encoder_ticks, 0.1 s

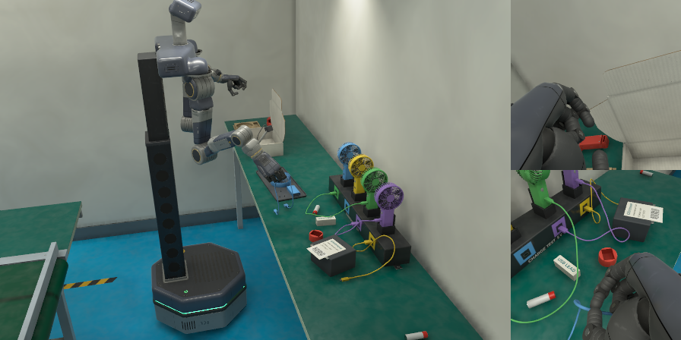R joints 61 2 -2 113 17 -77 30, 356 -484 183, 49 25 -84, 28 -95 -12, 0, tips 18 39 107, 20 51 108, 6 44 66, -10 42 58, -22 41 53. L joints 10 -3 51 137 48 -89 -15, 351 349 305, 44 -16 -88, -87 -34 -36, 17, tips 17 -25 106, 17 -70 108, 6 -44 74, -10 -41 66, -21 -39 60. Torso joints 694. Base. Camera -84 -2174 1051, 17 89 -43, 98 -21 -4
2740,2075,2031,3337,2244,1176,2385,0,18,39,107,20,51,108,6,44,66,-10,42,58,-22,41,53,2165,2015,2629,3609,2596,1033,1876,17,17,-25,106,17,-70,108,6,-44,74,-10,-41,66,-21,-39,60,694,0,0,2048

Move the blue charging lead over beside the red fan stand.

2742,2089,2039,3258,2227,1244,2360,0,18,46,103,20,44,103,6,44,63,-10,43,56,-21,42,52,2165,2015,2629,3610,2596,1034,1876,17,17,-25,106,17,-70,108,6,-44,74,-10,-40,66,-21,-39,60,694,0,0,2048
